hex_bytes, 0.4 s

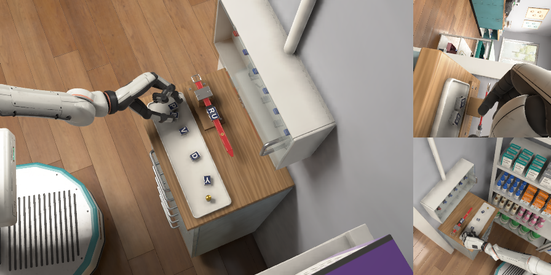R -49 1302 565, 82 52 -25, 31 -4 95, 23, tips 21 36 177, 22 98 178, 9 61 105, -14 57 94, -30 55 84. Base. Camera 1361, 4 94 34, 100 -4 0

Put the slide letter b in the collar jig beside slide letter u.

80880E7F2A757E495ED50800800800800800800800800800800800800800800800800800800
